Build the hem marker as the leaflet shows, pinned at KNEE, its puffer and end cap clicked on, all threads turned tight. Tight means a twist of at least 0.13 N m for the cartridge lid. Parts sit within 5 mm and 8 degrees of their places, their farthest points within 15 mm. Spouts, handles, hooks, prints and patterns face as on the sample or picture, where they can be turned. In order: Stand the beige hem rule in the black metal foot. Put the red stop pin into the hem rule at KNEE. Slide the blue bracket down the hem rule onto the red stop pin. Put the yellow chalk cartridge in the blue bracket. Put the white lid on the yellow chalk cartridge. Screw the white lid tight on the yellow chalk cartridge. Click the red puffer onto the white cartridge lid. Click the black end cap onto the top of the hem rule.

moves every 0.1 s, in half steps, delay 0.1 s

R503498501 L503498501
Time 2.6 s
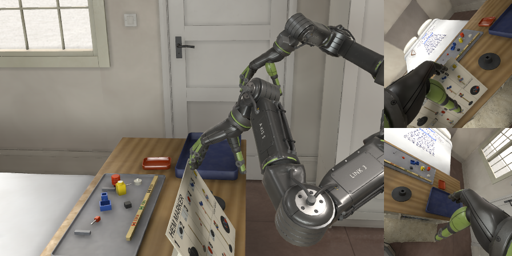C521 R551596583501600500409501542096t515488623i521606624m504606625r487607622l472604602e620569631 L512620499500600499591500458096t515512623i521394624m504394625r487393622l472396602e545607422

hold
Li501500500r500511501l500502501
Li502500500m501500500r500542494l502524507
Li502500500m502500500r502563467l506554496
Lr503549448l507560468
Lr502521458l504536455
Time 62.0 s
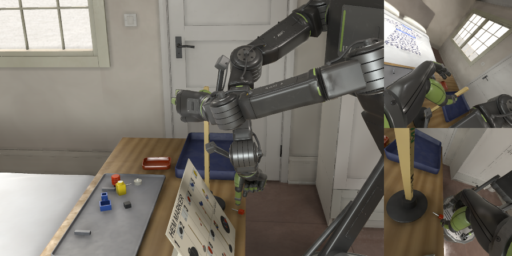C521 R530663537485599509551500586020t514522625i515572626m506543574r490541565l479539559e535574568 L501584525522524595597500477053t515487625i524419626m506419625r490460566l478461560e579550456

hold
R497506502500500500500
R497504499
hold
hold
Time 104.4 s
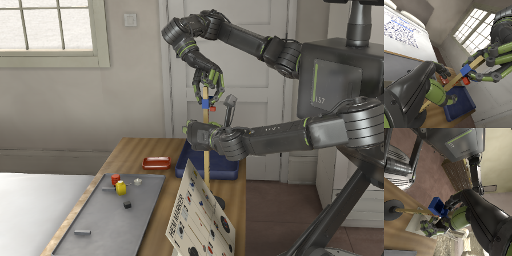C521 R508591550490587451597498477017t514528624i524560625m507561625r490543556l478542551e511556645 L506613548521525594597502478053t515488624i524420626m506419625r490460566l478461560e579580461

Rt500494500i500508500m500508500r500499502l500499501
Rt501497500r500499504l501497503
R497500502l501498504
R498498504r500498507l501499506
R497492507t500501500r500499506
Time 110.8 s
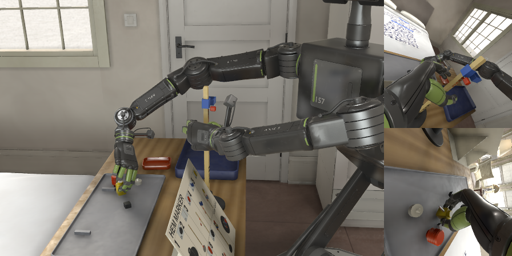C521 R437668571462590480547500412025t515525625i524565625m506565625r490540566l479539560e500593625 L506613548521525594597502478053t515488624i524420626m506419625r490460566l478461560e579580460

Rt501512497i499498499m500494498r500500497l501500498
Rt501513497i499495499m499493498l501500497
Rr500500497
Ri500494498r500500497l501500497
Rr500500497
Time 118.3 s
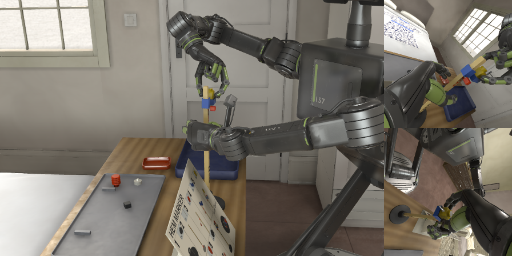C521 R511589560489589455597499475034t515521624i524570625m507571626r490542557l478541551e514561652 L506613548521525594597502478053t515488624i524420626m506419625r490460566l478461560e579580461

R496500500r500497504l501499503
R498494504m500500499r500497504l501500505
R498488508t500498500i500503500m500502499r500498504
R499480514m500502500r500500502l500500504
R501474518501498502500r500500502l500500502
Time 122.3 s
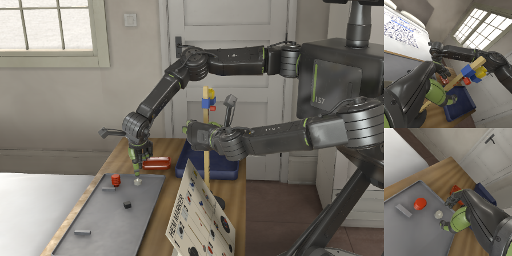C521 R449663587501600499494501600042t515519624i524575625m507576625r490540566l479539559e497581609 L506613548521525594598502478053t515488624i524420626m506419625r490460566l478461560e579580461

R494522501501498502500e501506509
R496512500e500492507
hold
hold
hold
hold
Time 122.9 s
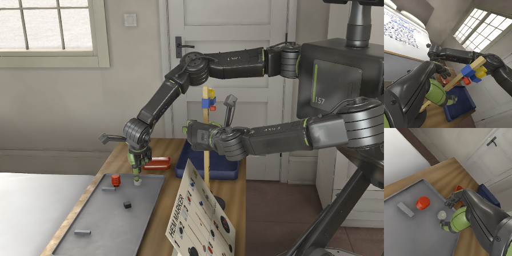C521 R448666588500600500492500600042t515519624i524575625m507576625r490540566l479539559e497585609 L506613548521525594598502478053t515488624i524420626m506419625r490460566l478461560e579580460

hold
R497506499
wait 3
R495506499
R495510499
R495514499
R496516500
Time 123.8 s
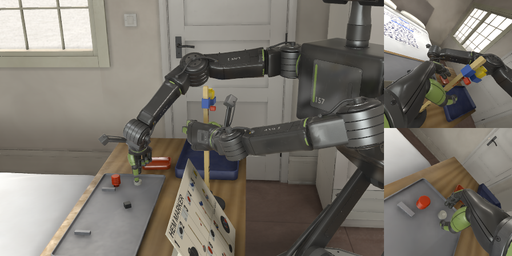C521 R448667588500600500492500600042t515519624i524575625m507576625r490540566l479539559e497586608 L506613548521525594597502478053t515488624i524420626m506419625r490460566l478461560e579580461

R496516500
R496516500
R496514500
R495514499
R495514499
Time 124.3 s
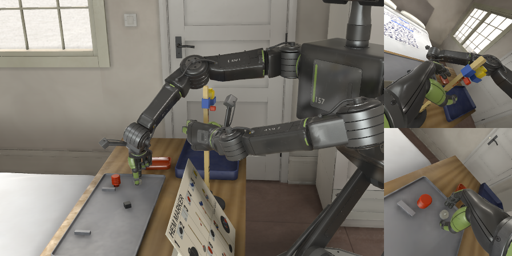C521 R448670588500600500492500600042t515519624i524575625m507576625r490540566l479539559e497587607 L506613548521525594597502478053t515488624i524420626m506419625r490460566l478461560e579580461

R497516499
R497516499
R496516500
R496514500
R496504500
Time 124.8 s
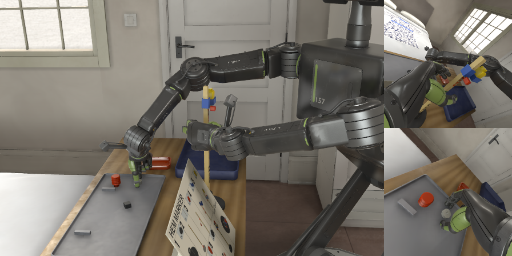C521 R448672588500600500492500600042t514519624i524575625m507576625r490540566l479539559e497589606 L506612548521525594597502478053t515488624i524420626m506419625r490460566l478461560e579580461

Rt501499500
hold
hold
hold
hold
R496498500t500501500m500499500
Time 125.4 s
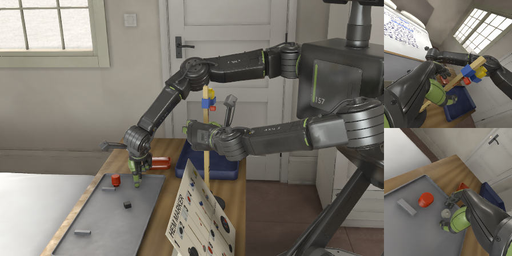C521 R448672588500600500492500600042t515518624i524575625m507576625r490540566l479539559e497589607 L506613548521525594597502478053t515488624i524420626m506419625r490460566l478461560e579580461

R496494500t500506500i500498500m500497499r500500499l500500499
Rt501510499i499496500m499495499r500500497l501500497
Rt501511498i499494499m499494498
R495508499t500503500i500496500m500496500r500500501l500500501
Rt499500501i501497500m500497501
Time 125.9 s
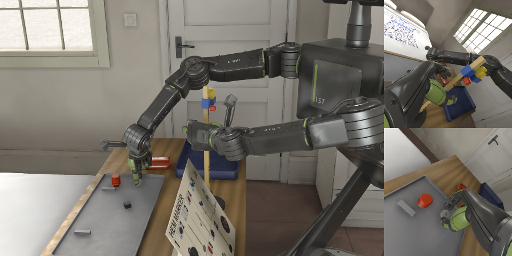C521 R448671588500600500493500600026t516529623i523570625m506570624r490540563l479539557e497588607 L506613548521525594597502478053t515488624i524420626m506419625r490460566l478461560e579580461

Ri501498501
Rt499502501i500497501m500496501
Rt500503500i500496500m500496500
Rt500504500i500494500m500495500
R496506500t500499500i500494500m500500499
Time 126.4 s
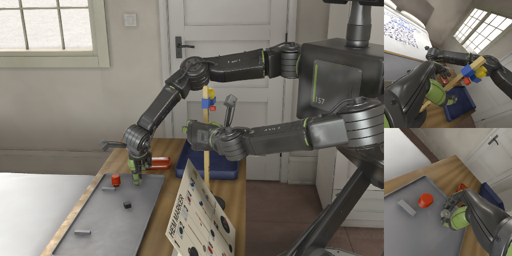C521 R448671588500600500492500600023t515528625i524565625m506566626r490540566l478539559e497589607 L506613548521525594597502478053t515488624i524420626m506419625r490460566l478461560e579580461

Rt500499500i500495500
R497506499t500503499i500499499m500498499
Rt501509498i499498499m500496499
Rt501511497i499497499m500495499r500500497l501500497
Rt501510498
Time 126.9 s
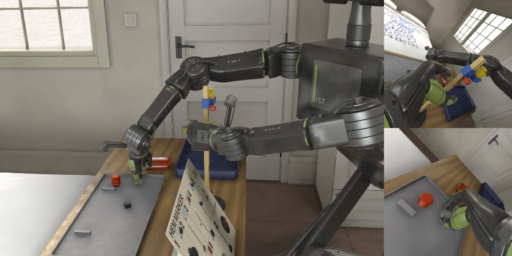C521 R448671588500600500493500600020t515528624i524562625m506565625r490540566l478539559e497589607 L506613548521525594597502478053t515488624i524420626m506419625r490460566l478461560e579580461

Ri499496499m500495499r500500497
Rt500506499i499497499m500496499l500500499
R496508500t500502500i500499500m500499500r500500501l500500501
Rt500499500i500501500m500501500
R497510499t500498500i500503500m500503500
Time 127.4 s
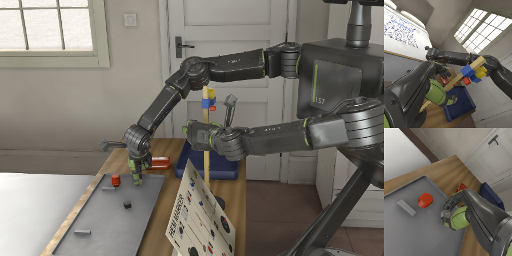C521 R448671588500600500493500600021t515528625i524562626m506565625r490540563l479539557e497589607 L506613548521525594597502478053t515488624i524420626m506419625r490460566l478461560e579580461

Rt500503499i500498499m500498499r500500503l500500503
R495508499t501509498i499495499m500496499r500500501l500500501
R495506499t501513497i499493498m500494498r500501498l500501498
Rm500494498r500500497
R496506500r500500497
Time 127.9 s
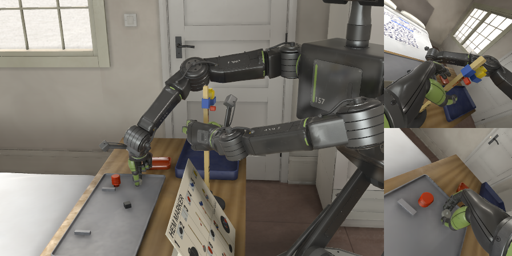C521 R448672588500600500492500600020t515529624i524562625m506566625r490541563l479540557e497589607 L506613548521525594597502478053t515488624i524420626m506419625r490460566l478461560e579580461

Ri499495499r500500497l501501498
Rl501501498
Rt501512497i499494499m500494498r500500497l500500498
Rl500500498
Rr499501497l500500498
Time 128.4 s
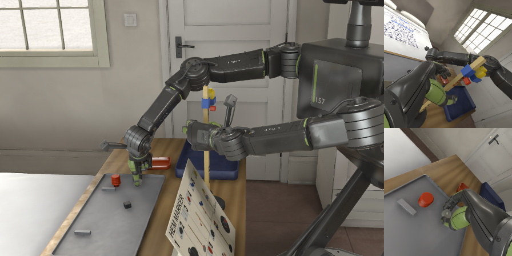C521 R448672588500600500492500600019t515529624i524561625m506565625r491540559l479541554e497589607 L506613548521525594597502478053t515488624i524420626m506419625r490460566l478461560e579580461

R496504500l500501498
R496498500e498482508 Le513496487
R496492500t501511497i499496498r500501499l500501499e500474507 L496504500e511496487
R496486498t501509498i500497499m500496499l500500499e500468507 Le512494488
R496482498r500502499e500466507 Le510492489
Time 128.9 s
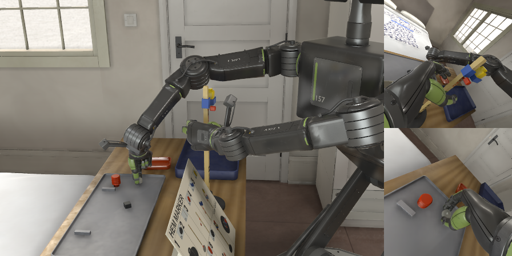C521 R448670588500600500493500600019t515529624i524561625m506565625r490542557l478542551e497588607 L506612548521525594597502478053t515488624i524420626m506419625r490460566l478461560e579580461

R495478499e499464510 Le513492490
R496472500t500509498i499496499e498456508 L496504500e511488491
R496470500e498452508 Le510488494
R495466499e498448508 Le512488493
R495464499e499450510 L495506499e512490493
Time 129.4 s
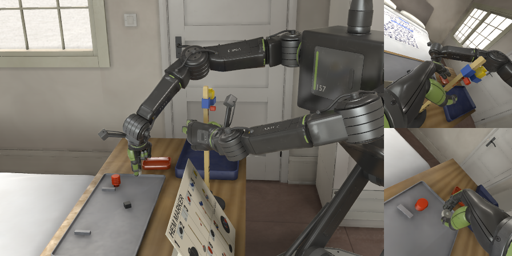C521 R448662588500600500493500600020t515529624i524562626m506566625r490543556l478542551e497580607 L506613548521525594597502478053t515488624i524420626m506419625r490460566l478461560e578578462

R496462500t501510498i499495499m500494498e499448510 Le510486494
R496460500e499444510 Le510484494
R496462500i499495498e499446510 Le510488494
R497462499t501510497e500448512 Le512488493
R496466498e499452510 Le513488495
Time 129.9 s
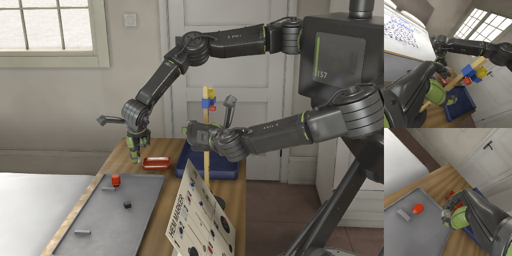C521 R448650588500600500492500600019t515529625i524561625m506566625r490543556l478542551e497568607 L506613548521525594597502478053t515488624i524420626m506419625r490460566l478461560e578575464

R495466499t501509497i499497499m500495498e500452507 L495504499e511486496
R495466499e500450507 Le511484496
R495468499e500452507 Le511486496
R496472500e500454507 L496502500e512486497
R496474500e500454504 Le513484499
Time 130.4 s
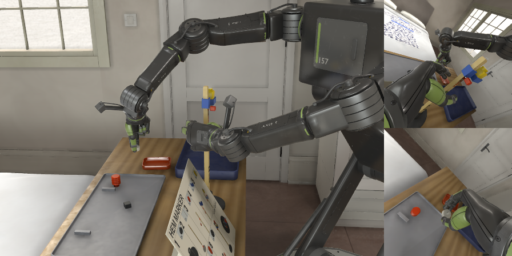C521 R448640588500600500492500600020t515529624i524561625m507566625r490543556l478542551e497558607 L506613548521525594597502478053t515488624i524420626m506419625r490460566l478461560e578572466

R495480499e500460504 Le512486497
R495488499e499468505 Le512490493
R496490500e498474508 Le510492489
R496492500e499476510
hold
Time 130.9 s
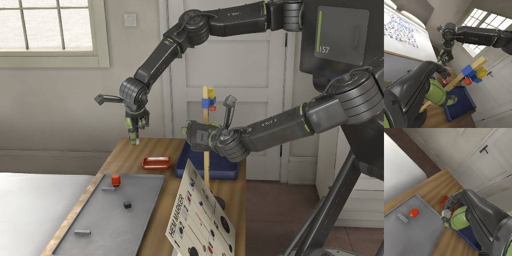C521 R448634588500600500492500600020t515529624i524561625m507566625r490543556l478542551e497552606 L506613548521525594597502478053t515488624i524420626m506419625r490460566l478461560e578569469

hold
hold
hold
R504496495499498498500 L494500501t500494500i500506500m500506500
R513484490499496498500 L493500504t500495500i500505500m500505500
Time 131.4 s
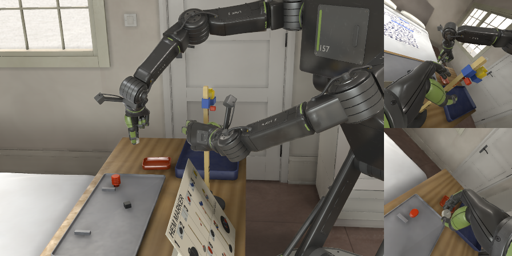C521 R448634588500600500492500600020t515529624i524561625m507566625r490543556l478542551e497551606 L506613548521525594597502478053t515487624i524420626m506419625r490460566l478461560e578569470

R527470484500492500500 Lt500495500i500505500m500505500
R541458478500490500500 Lt500496500i500506500m500505500
R554444473498488501500 Lt500496500i500506500m500505500
R560434469498488501500t502510498i500496499m499494498 Lt500496500i500507500m500505500
R562430468500486500500t502511498i499495499 Lt500496500i500507500m500505500
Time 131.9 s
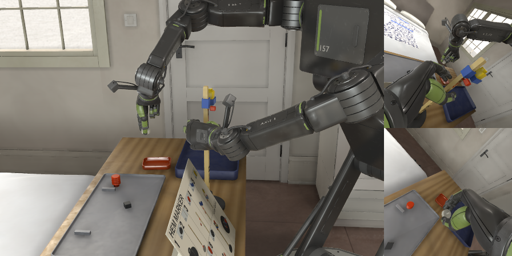C521 R460622582499600500484500599020t515529624i524561625m507566625r490543556l478542551e497542613 L506612549521525594597502478036t515480624i524430626m506429625r490460566l478461560e577568470

R560428469499486498500t502512497m500493498 Lt500496500i500507500m500505500
R558424468499488498500 Lt500496500i500507500m500505500
R557422471500488500500t501512497 Lt500495500i500507500m500505500
R555422472500488500500 Lt500495500i500507499m500505500
R555422472499488498500e510446497 Lt500495500i500507499m500505500
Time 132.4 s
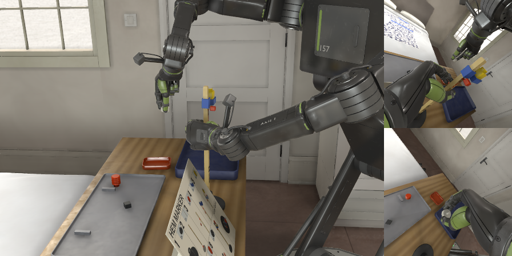C521 R477601574498600499471500596019t516529624i524562626m506566626r490543556l478542551e499530619 L506612549521525594597502478020t515473625i524441626m506437625r490460566l478461560e577568470

R559424470499488498500e513430483 Lt500495500i500506500m500505500
R562430468500488500500e514432473 Lt500495500i500501500m500505500
R570438465500486500500e520426463 Lt500499500m500505500
R572448464499486498500e521432457 Li499500499m500505500
R570462465499486498500e525432452 L495504499t500497499i499503499m500501499
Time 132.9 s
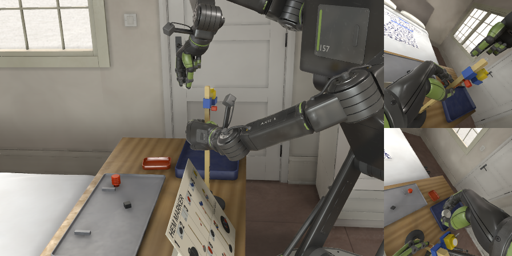C521 R495581566497600499460500592019t516529624i524562626m506566626r490543556l478542551e502515616 L506612549521525594597502478011t515469625i524444626m506444626r490460566l478461560e577568470

R564476467499486498500e524444446 Lt500492498i499505499m500502498r500500499l500500499
R547492474499490498500e516464453 Lt501488497i499506498m500504497r500500497l501500497
R531504482501494497500t499510498m499494498 Lt501486496i499507497
R513512490499496498500t499509498i500496499 Lm499504498r500500497l501499497
R502514496t500508498m500495498 Lr500500497
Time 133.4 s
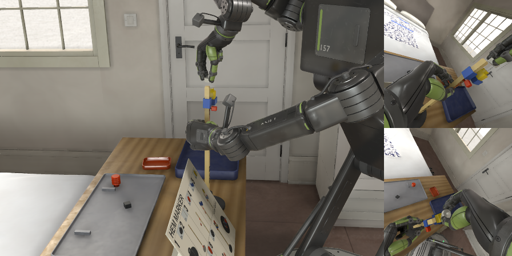C521 R510577559497600499452500587019t515529625i524561625m506566626r490543556l478542551e506504607 L506612549521525594597502478008t515467624i524445626m507445624r490460563l479461557e577568470

R497510499 Li498508498l501500498
Ri499497499 Lm500503499r500500497l500500498
hold
Lr500499497l500500498
hold
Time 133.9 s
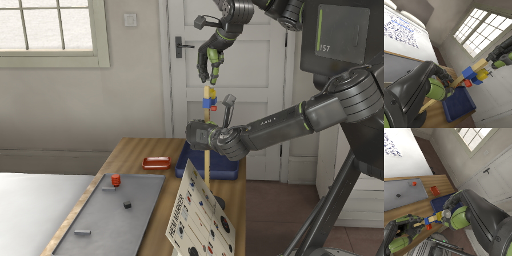C521 R510579559497600498451501587019t515529625i524561625m506565625r490543556l478542551e505505606 L506612549521525594597502478007t515467624i524444626m506446624r490460559l479460554e577568470

Lr500499498l500499498
hold
hold
R494502501 Li498509497m500502500r499499499l500499499
hold
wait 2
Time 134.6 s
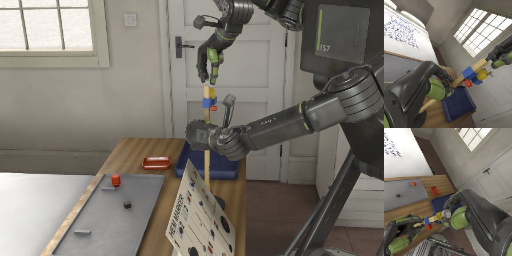C521 R509578559497600498451501587020t515529625i524561625m506565625r490543556l478542551e505505606 L506612549521525594597502478006t515466624i524444627m506446625r490458556l478458551e577568470

R498506504
R499510505 Lt501490497i498510496m500502499r500499499
R500512507499500503500
R498512508
Lt501493498i498509496m500501499
Lt501494499i498508497r500500501l501500501
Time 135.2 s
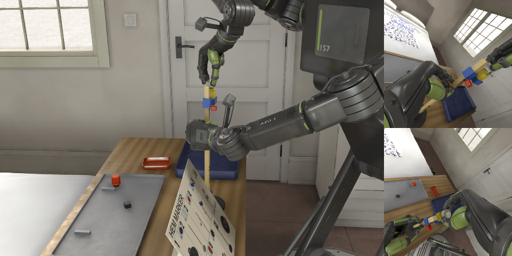C521 R510580560496600498451500587020t515529625i524561625m506565625r490543556l478542551e505506607 L506612549521525594597502478005t515465624i524445626m506446625r490457556l478458551e577568470

Li500501500m500501500r500501502l501500502
Lt501496499m500501500l501501502
Lt501495498i500501499m500502499r500500501
Lt501494498i499502499
Lt501494498i499503499m500502499r500499499l500499499
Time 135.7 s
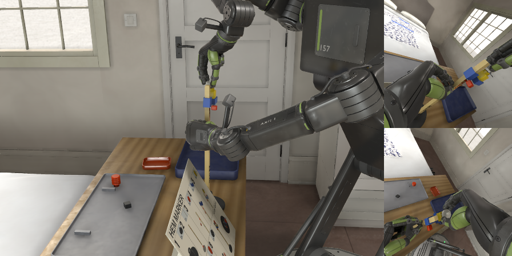C521 R510580561496600498451500587020t515529625i524561625m506565625r490543556l478542551e505506607 L506612548521525594598502478000t516461623i523450624m506449624r490458558l479459553e577568470

hold
Lr500499498
Ll500500499
hold
hold
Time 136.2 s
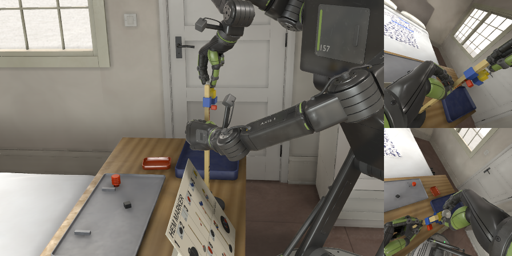C521 R510580561496600498451500587020t515529625i524561625m506565625r490543556l478542551e505506607 L506612548521525595598502478000t516460623i523449625m506450623r490457556l478458551e577568470

hold
hold
hold
hold
hold
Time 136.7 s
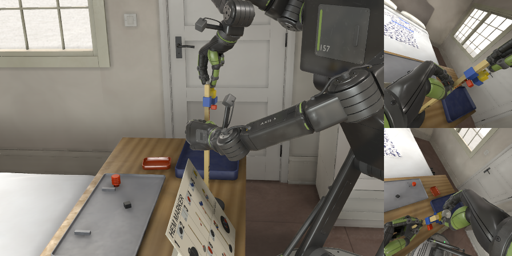C521 R510580561496600498451500587020t515529625i524561625m506565625r490543556l478542551e505506607 L506612548521525595598502478000t516460623i523449625m506450623r490457556l478458551e577568470

hold
hold
hold
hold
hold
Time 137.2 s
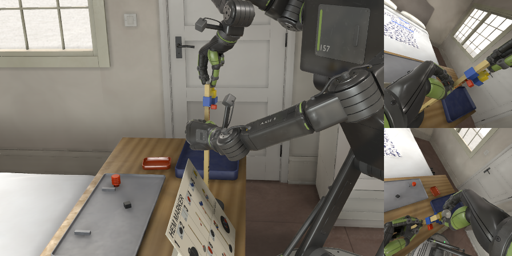C521 R510580561496600498451500587020t515529625i524561625m506565625r490543556l478542551e505506607 L506612548521525595598502478000t516460623i523449625m506450623r490457556l478458551e577568470

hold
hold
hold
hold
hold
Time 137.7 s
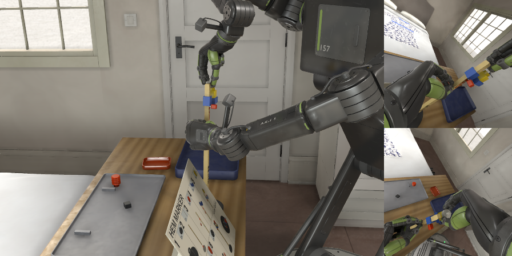C521 R510580561496600498451500587020t515529625i524561625m506565625r490543556l478542551e505506607 L506612548521525595598502478000t516460623i523449625m506450623r490457556l478458551e577568470

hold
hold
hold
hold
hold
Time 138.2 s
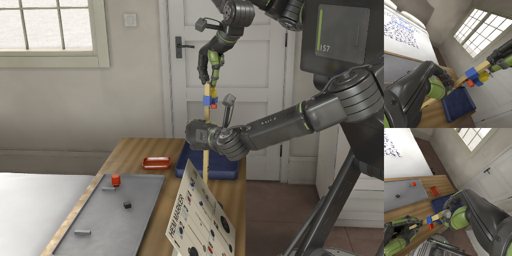C521 R510580561496600498451500587020t515529625i524561625m506565625r490543556l478542551e505506607 L506612548521525595598502478000t516459622i523449625m506450623r490457556l478458551e577568470

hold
Rt502509498
hold
hold
hold
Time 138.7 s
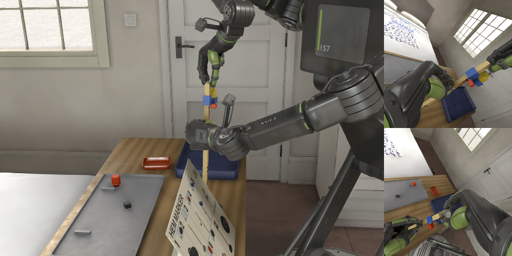C521 R510580561496600498451500587020t515529625i524561625m506565625r490543556l478542551e505506607 L506612548521525595598502478000t516459622i524448625m506450623r490457556l478458551e577568470

hold
hold
hold
hold
hold
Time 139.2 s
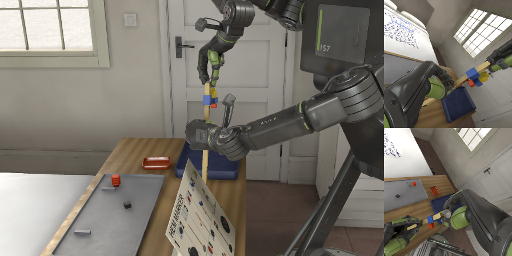C521 R510580561496600498451500587020t515529625i524561625m506565625r490543556l478542551e505506607 L506612548521525595598502478000t516459622i524448625m506450623r490457556l478458551e577568470

Lt499498499i499503498m500499500
Lt499500500i499502499m500498501r500501501l501500501
hold
Lr500501503l501501502
hold
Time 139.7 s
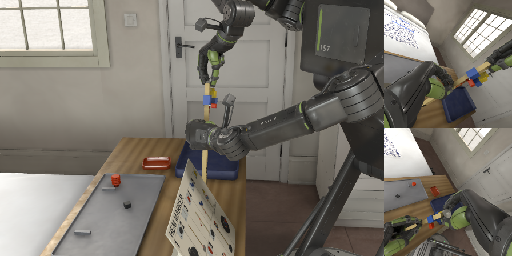C521 R510580561496600498451500587019t515529625i524561625m506566625r490543556l478542551e505506607 L506612548521525595598502478000t516460622i523448625m506448624r490458557l478458552e577568470

Lt500498499i500503499m500501500
Rt501511497i499496499m499493498 Lt500497499i499504499r500500499
Rt501512497i499495499 Lt500495499l500499499
Rm500492497 Lt500495498m500501499r500499498
Rt502511497
